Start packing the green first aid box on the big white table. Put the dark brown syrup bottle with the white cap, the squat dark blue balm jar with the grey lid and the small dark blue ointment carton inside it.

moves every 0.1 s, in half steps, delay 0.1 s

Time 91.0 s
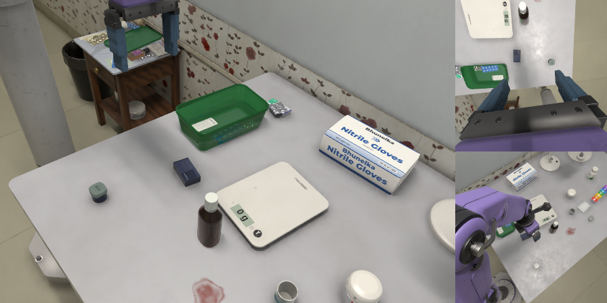C543 R473583402503599490430495429094e432473420

hold
R511514488496500496500
R527536470490502491500
R531542466488502486500
R527530473488502486500
R523520478489502488500
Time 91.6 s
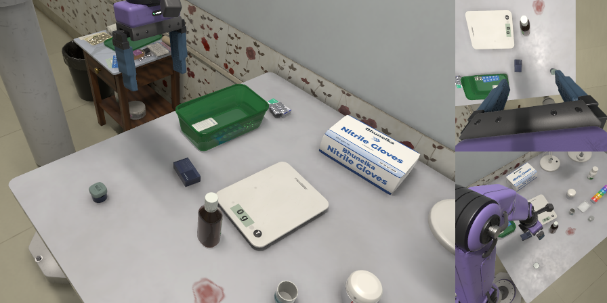C543 R479591396511598482428495430094e441477418

R522518479488502489500
R520520478488502489500
R522522479489502488500
R519522479489502488500
R519522479489502488500
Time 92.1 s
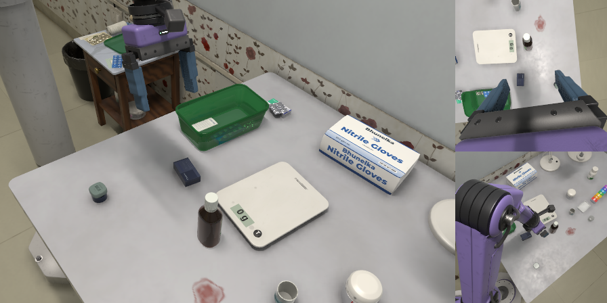C543 R484597390520594472427495432094e445482414

R519524479488502486500
R519526479488502486500
R522530479487502485500
R523534478485502484500
R524536476486502482500
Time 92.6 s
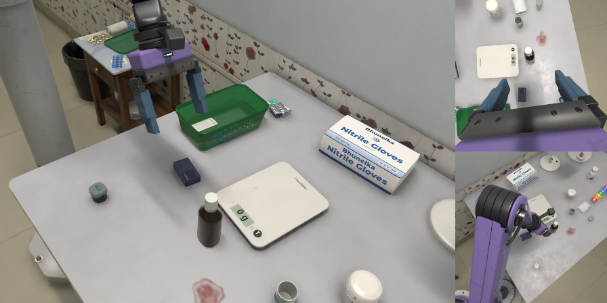C543 R490605384531586460425496434094e452491412

R527544470482504478500
R531556466478504477500e565580488
R531560469479502478500e566586487
R525556472486502482500e553580483
R517546478492502490500e537560483
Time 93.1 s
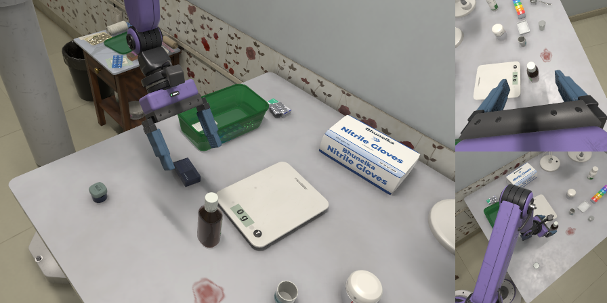C543 R498620376545571446423500436094e467512408

R512534484e523540486
R508520491e511520491
hold
hold
hold
R508526488
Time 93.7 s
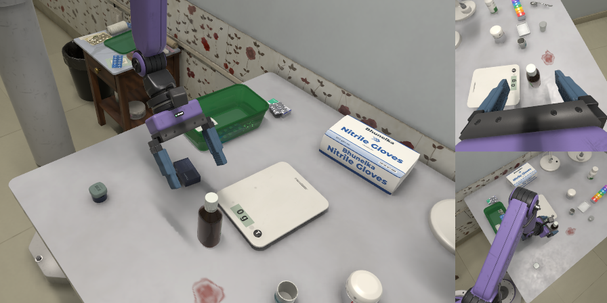C543 R500624373546569445423500436094e471517406

R517554478
R523570472
R525572472
R521564473
R519550479
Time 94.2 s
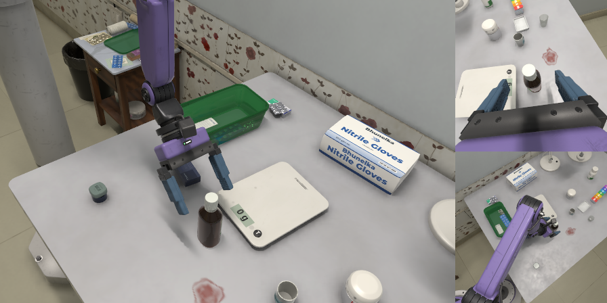C543 R505640367546569444423500436094e473535400

R513538485
R509528490
R505514494
hold
hold
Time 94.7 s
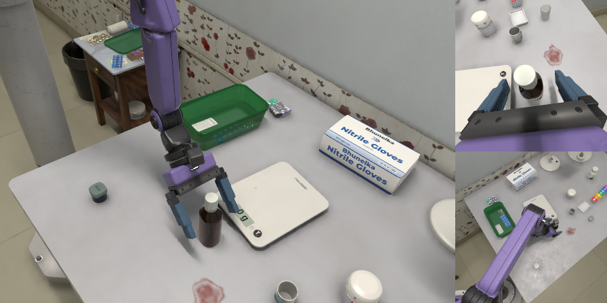C543 R508648363546569445423500436094e473542399

R500500500500500500460
R500502500500500500460
R500502500500500500460
hold
R500500500500500500460
R500500500500500500460
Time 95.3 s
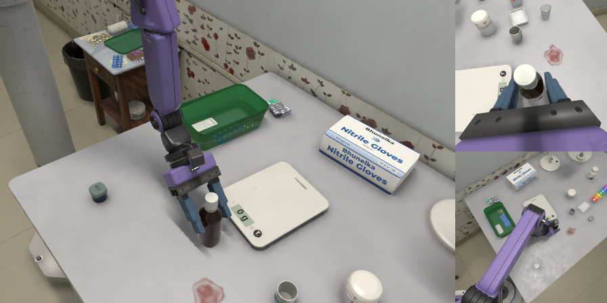C543 R508648363546569445423500436054e473542399

R500500500500500500460
R500500500500500500460
R500500500500500500460
hold
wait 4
R502472510
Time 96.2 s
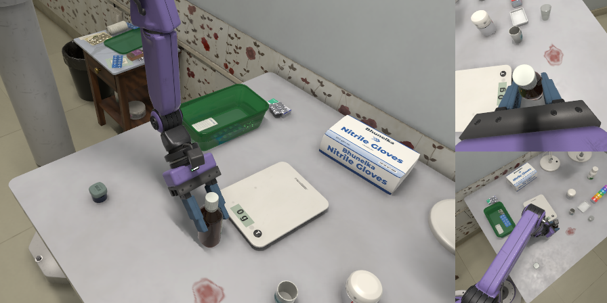C543 R508648363546569445423500436041e473542399

R504444525500498500500
R508436553500494500500
R511440577500490500500
R514446591499486499500
R515454597499486499500
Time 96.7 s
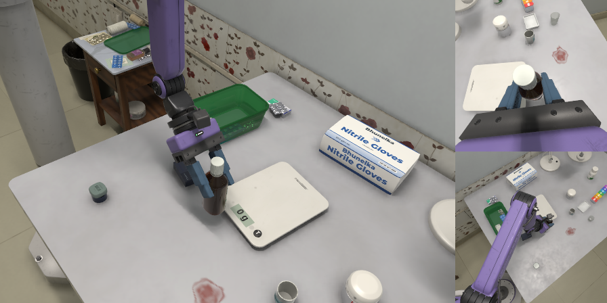C543 R510633380550569448428500431041e476526411

R515462600500486500500
R515466603500484500500
R515468603500484500500
R515472603500484500500
R514474604500484500500
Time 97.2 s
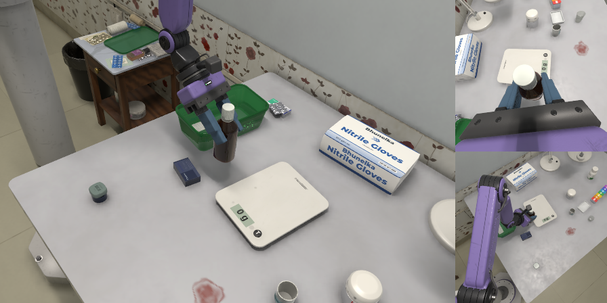C543 R514623408557569456439500421041e479516433

R514476604500484500500
R515480605500484500500
R515482605500484500500
R514484607500484500500
R514490607500484500500
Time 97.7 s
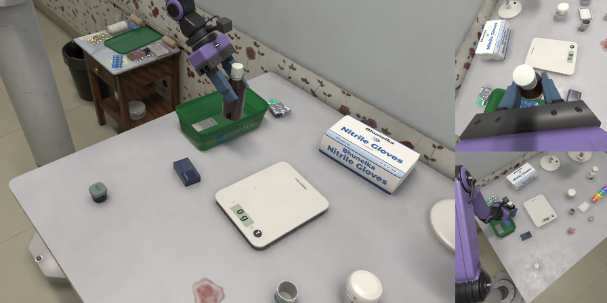C543 R518618438563570465452500412041e478511456

R515494608500484500500
R515500605500486500500
R512510594500490500500
R508518575500494500500
R505524548
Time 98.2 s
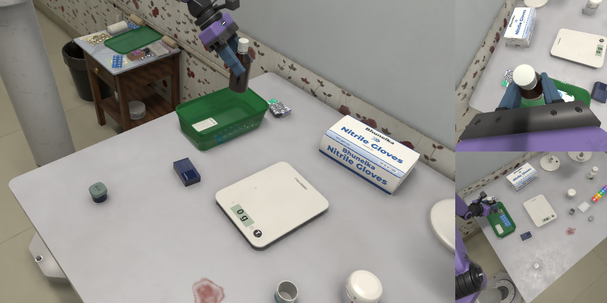C543 R522620464566570472462500408041e476513476

R504526525
R502516510
hold
R500500500
hold
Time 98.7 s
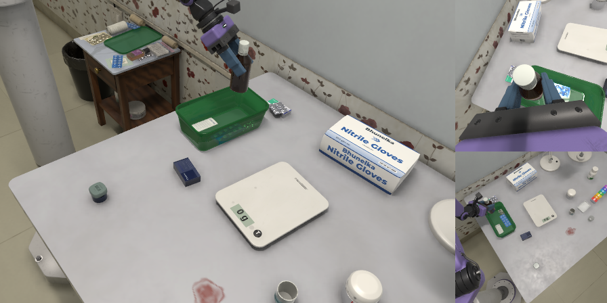C543 R522623468566570472462500408041e477517479

R500504500
R500532500
R500562500
R500576500
R500576500
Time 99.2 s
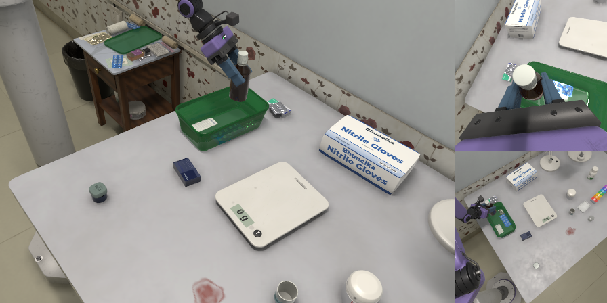C543 R523635468566569472462500408041e480528480

R499562501
R499544501
R497530500
R499522499
hold
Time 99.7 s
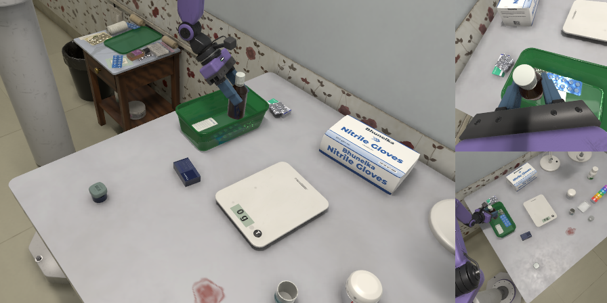C543 R522648468566569472462500408041e481541481

R500502500
hold
hold
R500500500500500500516
hold
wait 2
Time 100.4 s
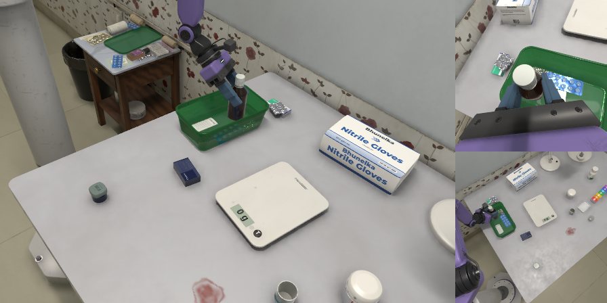C543 R522648468566570472462500408050e481541481

hold
hold
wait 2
R500464500
R500426500500500500536
R496406496500502500500
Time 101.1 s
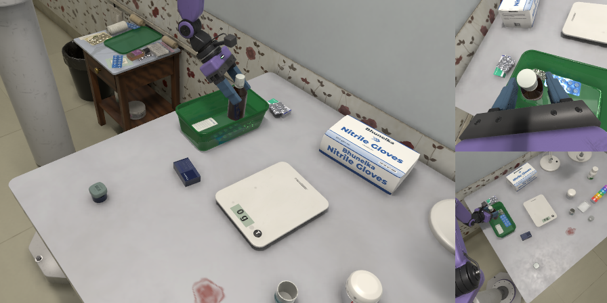C543 R522642468566569473462500408057e481538481

R487402488501504501500
R469408472503508503500
R451422453503512506500
R435444441503514506500
R426464430503516506500
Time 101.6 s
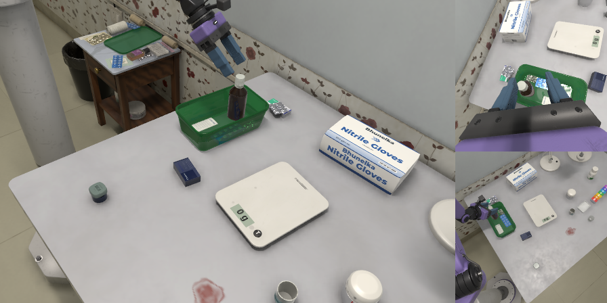C543 R512617458562573469455501411078e473508474

R423482427505518507500
R418494426505518507500
R418504426505518507500
R420510425505518507500e484504456
R420516425505516507500e473510449
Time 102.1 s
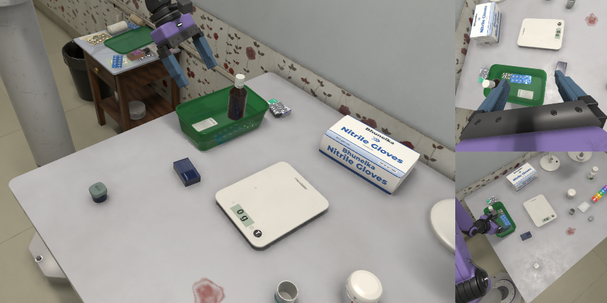C543 R492615440553577464442502419093e471504466

R418520426506516508500e473516446
R420526428506518508500e487524448
R420530428505518507500e507536450
R424532429505516507500e518546444
R424536429505516507500e528556431
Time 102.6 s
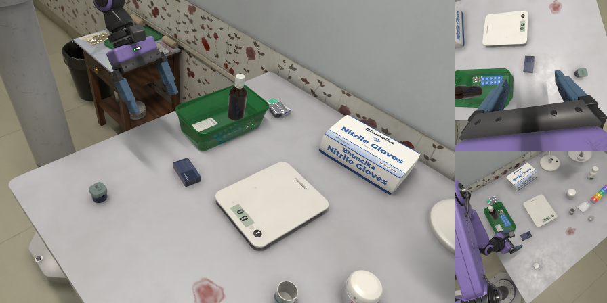C543 R467623418540583461428502430093e468513449

R424540429505518507500e530566416
R429542430505518507500e525570398
R431548433505516507500e517574377
R436552434506514505500e504578355
R446552440504510504500e490576353
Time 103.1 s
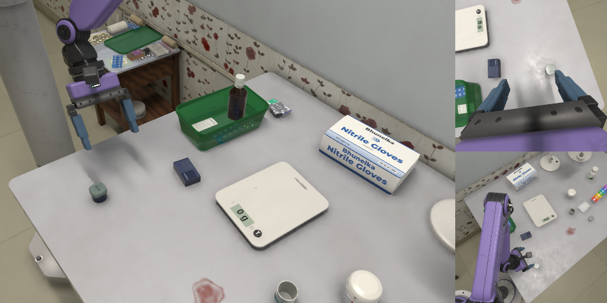C543 R448636399529587460418501442093e473534418

R459550452e476568368
R476542467e474552406
R491532481500502500500e482532449
R498518490
R500506497
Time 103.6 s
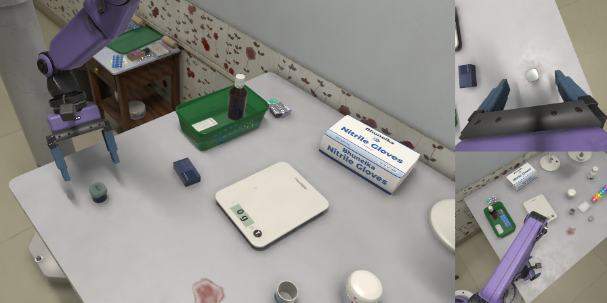C543 R442646390527587460417500445093e468546396

hold
hold
R505522494
R509544487499502501500
R509548484
R509542487500502500500
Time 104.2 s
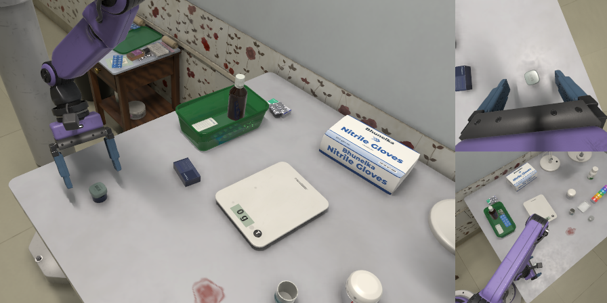C543 R443652389526587459416500445093e466551394

R508534491
R505524494
R501514496
hold
hold
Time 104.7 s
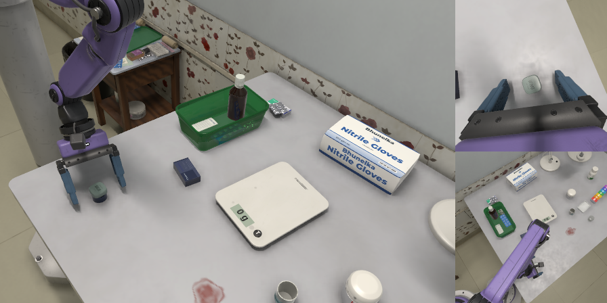C543 R444659386526587459416500446093e465555393

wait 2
R501500501500500500460
R501502501500500500460
R500502500500500500460
R499500499500500500460
R500500500500500500460
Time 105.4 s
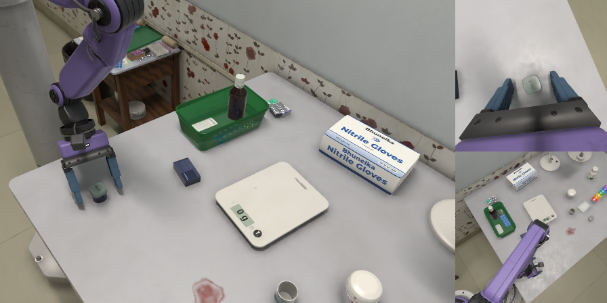C543 R444660387526587459416500446053e465555393

R500500500500500500460
R500500500500500500460
R500500500500500500490
R500500500500500500490
R500500500500500500490
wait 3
R506470505
